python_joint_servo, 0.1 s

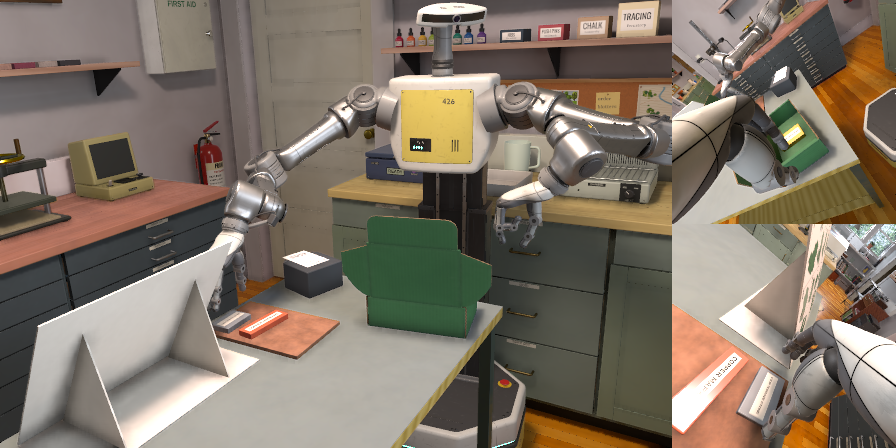R joints 49 44 -49 81 37 -63 50, 793 -306 86, 0 0 -100, 100 -9 0, 98, tips 9 -6 134, 25 109 136, 7 108 135, -12 109 132. L joints 43 72 -34 108 116 -73 -53, 560 295 205, 0 -9 -100, 3 100 -9, 15, tips 15 -29 134, 16 -73 136, 7 -47 80, -11 -43 71. Torso joints 767. Base. Camera 1818 476 637, -86 -42 -30, -42 91 -5
right.servo_j([0.849, 0.771, -0.850, 1.405, 0.646, -1.097, 0.865])
right.gripper.move(0.098)
right.move_thumb(0.009, -0.006, 0.134)
right.move_index(0.025, 0.109, 0.136)
right.move_middle(0.007, 0.108, 0.135)
right.move_ring(-0.012, 0.109, 0.132)
left.servo_j([0.755, 1.248, -0.592, 1.883, 2.026, -1.281, -0.928])
left.gripper.move(0.015)
left.move_thumb(0.015, -0.029, 0.134)
left.move_index(0.016, -0.073, 0.136)
left.move_middle(0.007, -0.047, 0.080)
left.move_ring(-0.011, -0.043, 0.071)
torso.move(0.767)
base.move(0.000, 0.000, 0.000)

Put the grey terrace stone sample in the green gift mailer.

right.servo_j([0.823, 0.744, -0.860, 1.362, 0.616, -1.050, 0.864])
left.move_index(0.016, -0.073, 0.135)
left.move_middle(0.007, -0.047, 0.081)
